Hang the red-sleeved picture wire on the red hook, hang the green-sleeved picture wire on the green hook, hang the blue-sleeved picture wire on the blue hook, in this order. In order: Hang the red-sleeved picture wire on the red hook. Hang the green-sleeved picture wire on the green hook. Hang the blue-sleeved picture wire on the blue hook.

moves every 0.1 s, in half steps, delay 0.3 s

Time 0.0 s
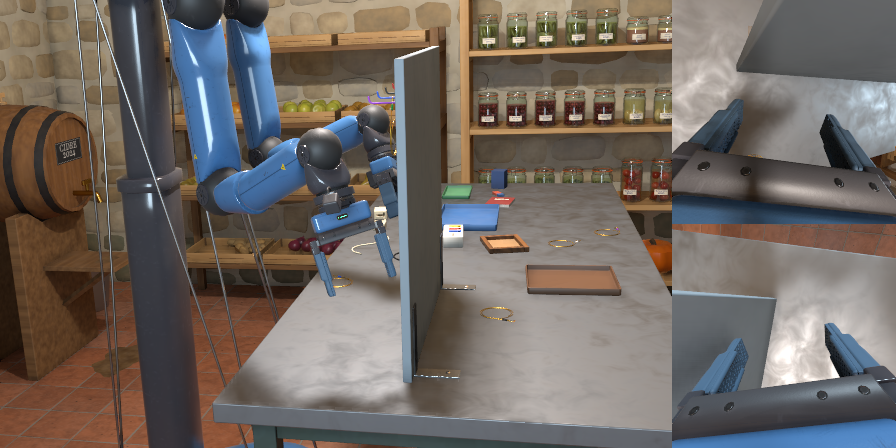C514 R506609575526594477404522483094e440580645 L531608688523587456465465413094e453580756

hold
B497499499
B490496497
B481493495
B472490493
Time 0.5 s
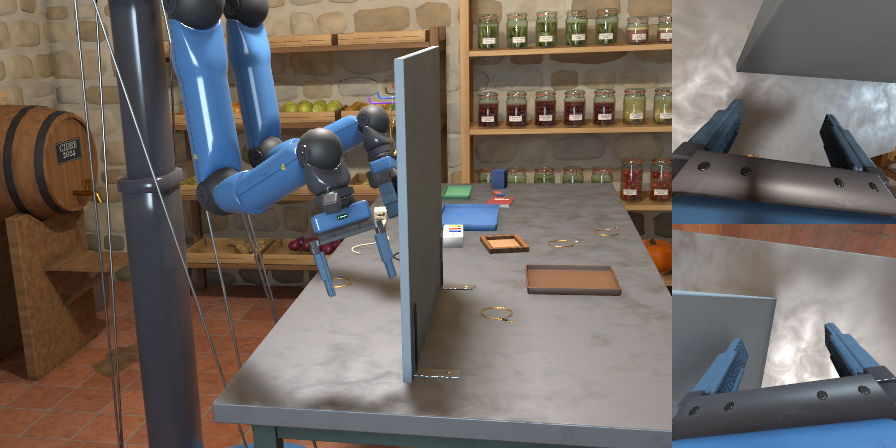C514 R505609575526594477404522483094e440580645 L531608688523587456465465413094e453580756

B464487491
B457484489
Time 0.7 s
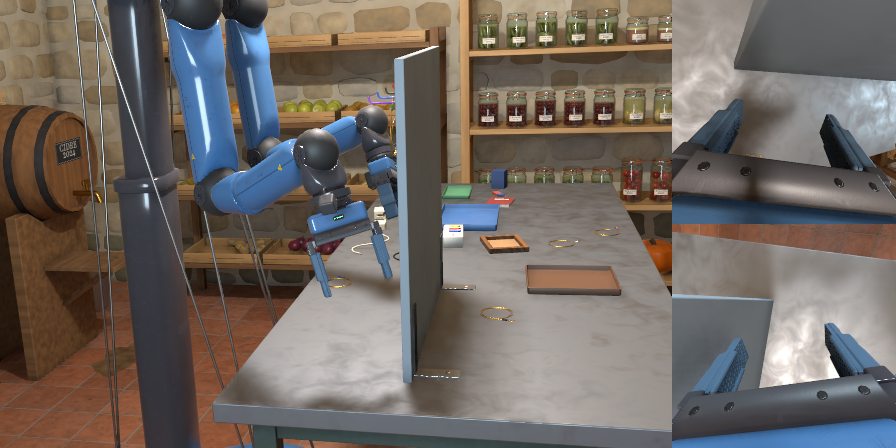C514 R503609574525594477404522483094e438580645 L529609687522587456465465413094e451580755

B451482487
B447481486
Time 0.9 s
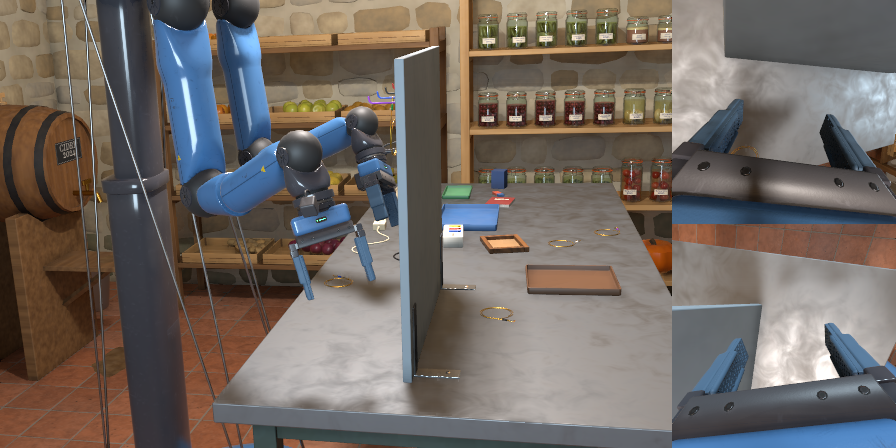C514 R494609572525594476404522485094e431580643 L521609684522587456464465413094e446580753

B446480486
B446480486
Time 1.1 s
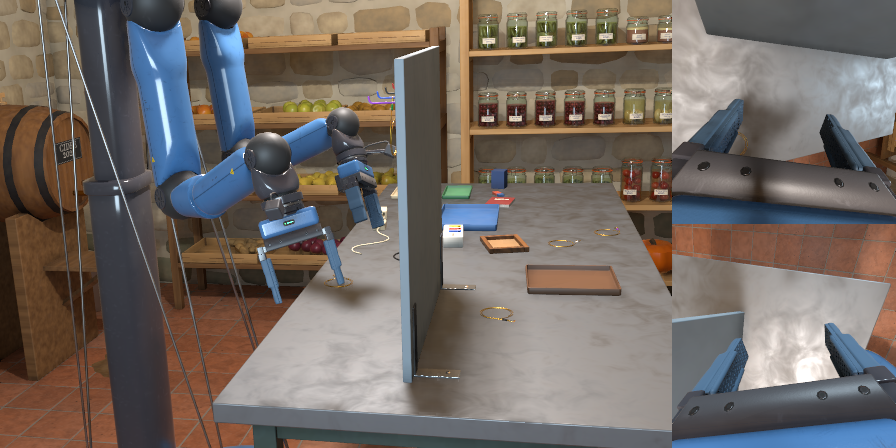C514 R480609568525594476403522486094e421580641 L510608679521587455462465414094e437580750

B446481486
B449482487
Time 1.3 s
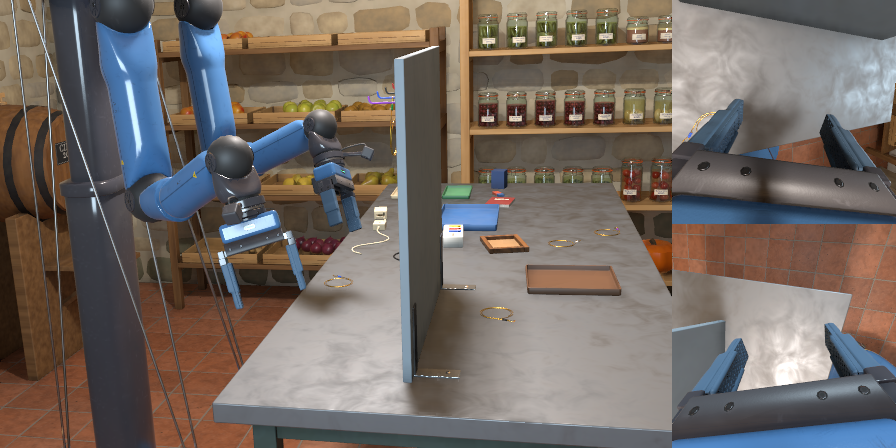C514 R465609563525594476403522488094e407580638 L497608674520587455460465415094e426580747

B454483488
B461486489
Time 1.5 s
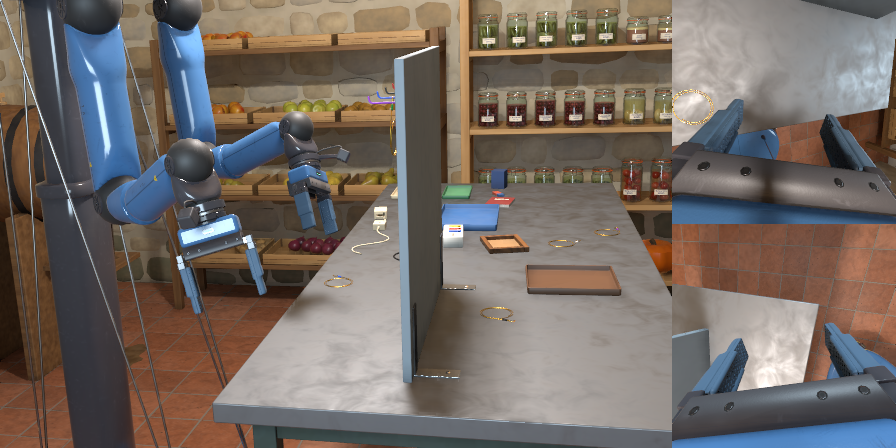C514 R449609559524594475403523491094e393580635 L483608670520587455459465416094e414580744

B468489491
B477491494
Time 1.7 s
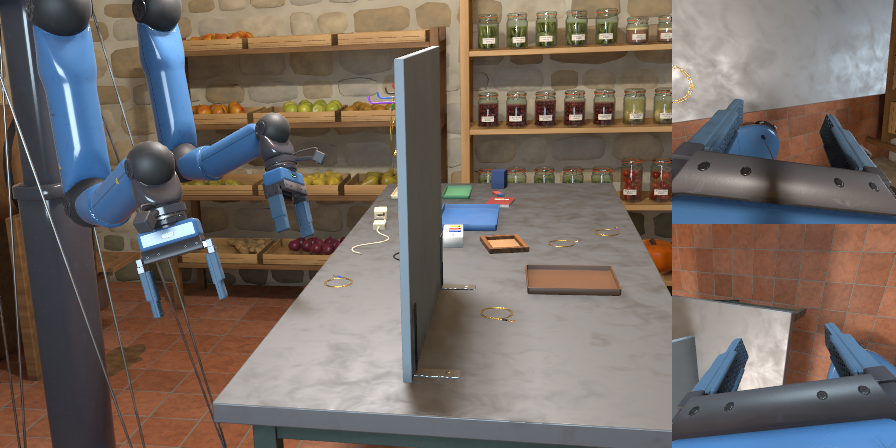C514 R434609556524594475403523492094e380580633 L471608666519587454457465417094e403580741

B486494496
hold
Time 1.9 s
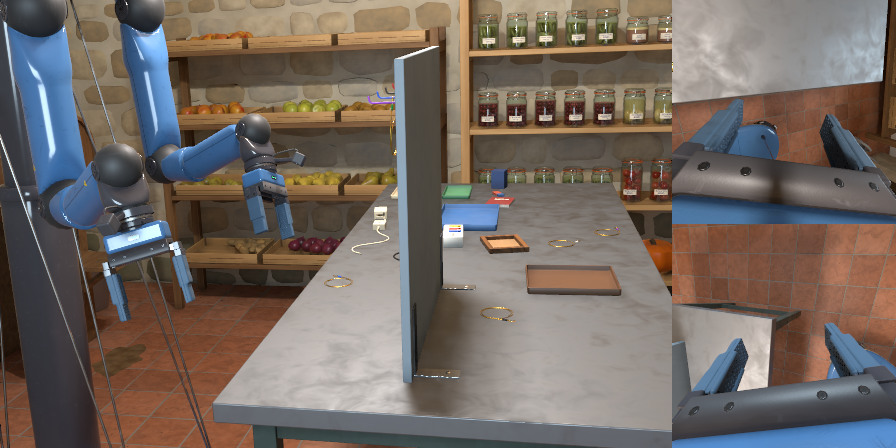C514 R423609554524594474403523494094e369580631 L461608663518587454456466417094e394580739

hold
L506500501500500500460 B500500500
